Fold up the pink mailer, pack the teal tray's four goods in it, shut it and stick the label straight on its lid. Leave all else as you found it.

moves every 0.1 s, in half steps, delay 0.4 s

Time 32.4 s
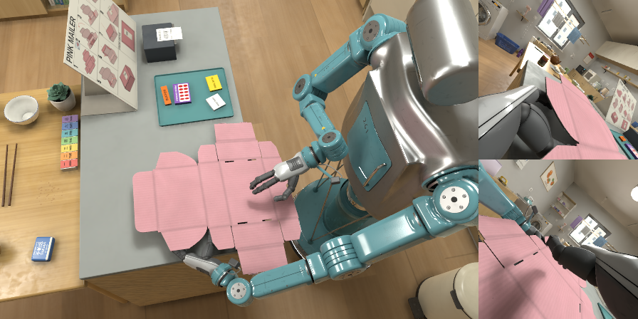C563 R531754357459590486415456470007t572584572i521604625m504606626e567747441 L475763326484515597598488518096t517508622i521395624m504394625e572733301

R498552486495500513500
R497568484492500517500t501500500e518510511 Lt502500500
R496570482492500517500e516508506
R497558488496500511500 Lt497500500
R498542495t501500500 Lt502500500
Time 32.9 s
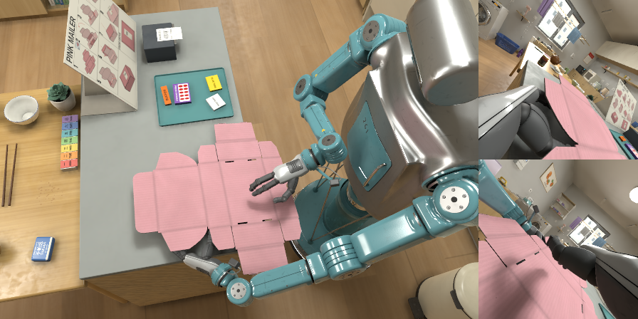C563 R531757356456589485417453470006t571584572i521604625m504606626e568747441 L475763326484515597598488518096t517508622i521395624m504394625e572733301

R499532498 Lt501500500
R500530500
R498532501m500499500 Lt502500500
R498538501t499500500i500502499m501496500 Lt503501500
R496544502i501500500m502492501 Lt500501500
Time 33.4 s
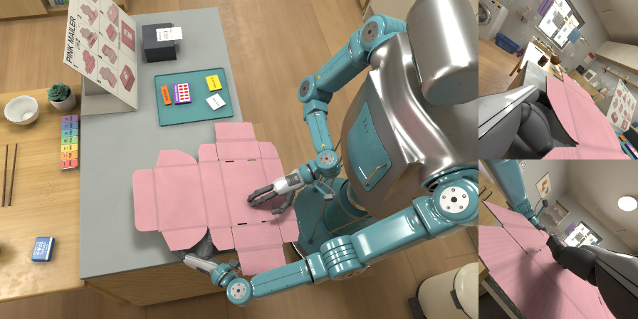C563 R530772353448583482421445472007t572584572i521604625m504606626e572749442 L475763326484515597598488518096t517508623i521395624m504394625e572733301

R494548501t499500500i501497501m503486502
R495544502t499500500i502494503m503483504 Lt507504499
Rt498500500i502490504m504483504e493498499
R496534502t499500500i502489505 Lt510504499
Rt501500499m503482503
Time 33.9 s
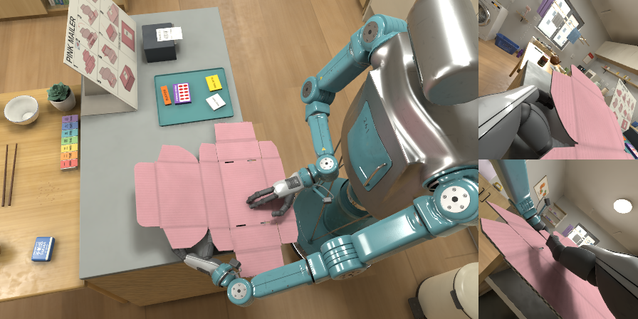C563 R530776352444581480424441474013t572584572i521610622m503613623e574750442 L475763326484516597598489518095t512504623i521395624m504394625e572733301

R496532502507498486500
R498530501
Rt501500500 Lt509503500
hold
Rm502483503
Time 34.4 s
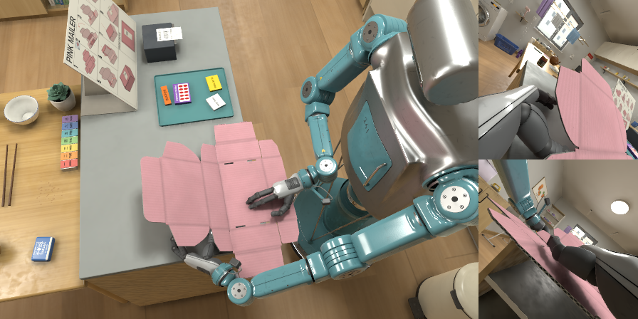C563 R529778353442579479425439475014t571584572i522612622m505613622e574750442 L475763326484515597598489518096t510505623i521395624m504394625e572733301

Rt500500501
Rm502482503
Rt499500501
hold
Ri501489504
Rt499500500m503482503
Ri502489504
Rt501500499
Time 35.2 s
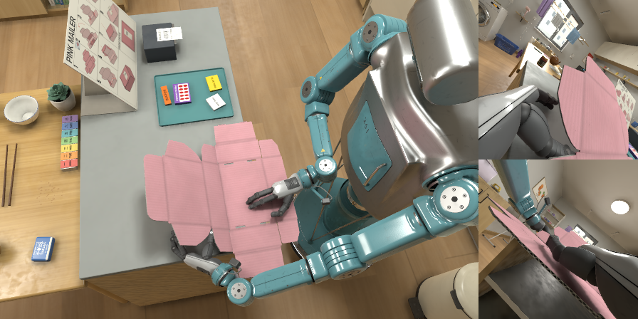C563 R529778353443579479425439475013t571584573i522611622m506612622e574750443 L475763326484515597598489518095t511505623i521395624m504394625e572733301

L500498504501504497500
L508488518502510499500
Rt501500500 L515482533501514502500
L517482538500514504500
L520482539498514505500
Ri502489503 L524484538494514507500
Rt499500500 L527488534492512510500t504505499
L530494532487510510500t499505498
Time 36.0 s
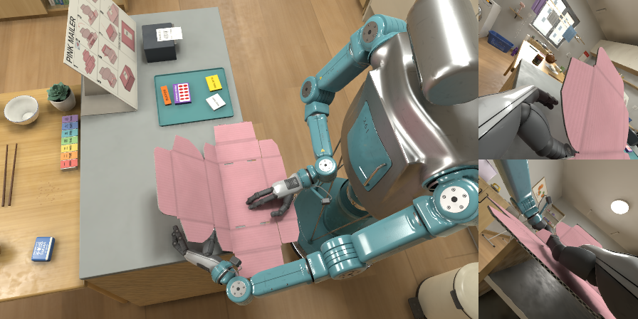C563 R529778353443579479425439475013t572584572i523611622m506612622e574750443 L477761330489515598599490512094t513504624i521395624m504394625e573733301

L535500528484506509500t502506498
Rt499500500 L540508519484504509500e549530482
Rt498500500 L541518517484502507500t501505499e550524470
Rt499500500 L540528515482500504500t499505499e547520474
Rt501500500 L534536511481500502500t496504499e539518484
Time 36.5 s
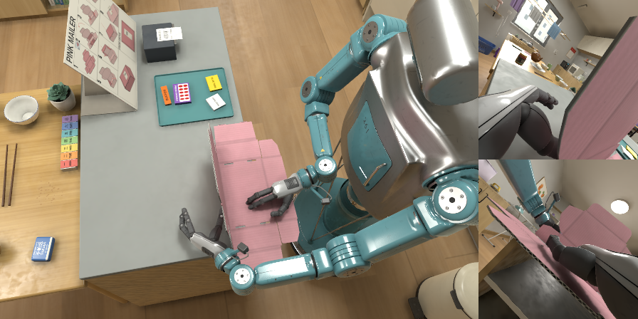C563 R529778353443579479425439475013t572584572i524611622m507612622e574750443 L484756339499521598600500501094t517503624i521395624m504394625e578738303

Rt502500500i502489503 L527542507480500500500t500504499e531514490
L519540507485500500500
Rt501500500m501483503 L514534507491500500500t495505499
R502530499 L510528508t492508498
Lt489510498
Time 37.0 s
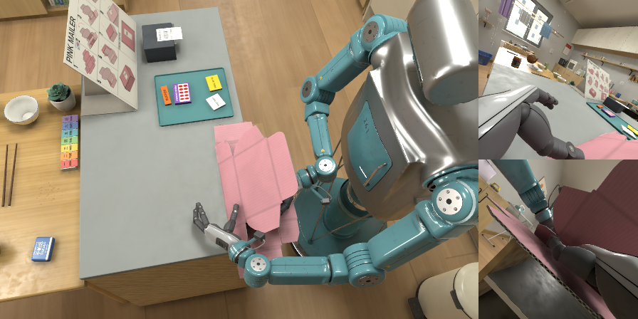C563 R529778353443579479425439475013t570584572i524611622m507612622e574750442 L493760343499535593600506499096t520505623i521395624m504394625e589744298

Lt490512498
hold
Rt499500500 Lt488513497
Ri502489503
Rt498500500 Lt488513497
